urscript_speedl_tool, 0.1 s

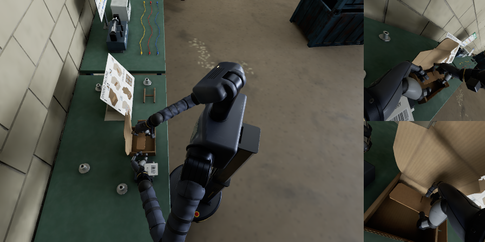R -187 1196 608, -1 100 0, -100 -1 0, 29, tips 15 17 109, 16 77 110, 6 45 63, -10 43 56, -22 42 51. L -154 1115 443, 31 35 88, 95 -20 -25, 20, tips 15 -29 124, 24 -64 125, 7 -64 125, -10 -40 66, -21 -39 60. Base. Camera 1284, 6 85 52, 100 -7 0

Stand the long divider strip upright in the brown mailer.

speedl(in_tool([-0.053, -0.012, -0.073, -0.46, -0.23, -0.14]), a=5) # right
rq_move(218) # right
set_thumb([0.000, 0.000, 0.000]) # right
set_index([0.000, 0.000, 0.000]) # right
set_middle([0.000, 0.000, 0.000]) # right
set_ring([0.000, 0.000, 0.000]) # right
set_little([0.000, 0.000, 0.000]) # right
speedl(in_tool([0.000, 0.000, 0.000, 0.00, 0.00, 0.00]), a=5) # left
rq_move(203) # left
set_thumb([0.000, 0.000, 0.000]) # left
set_index([0.000, 0.000, 0.000]) # left
set_middle([0.000, 0.000, 0.000]) # left
set_ring([0.000, 0.000, 0.000]) # left
set_little([0.000, 0.000, 0.000]) # left
set_base([0.000, 0.000, 0.00])
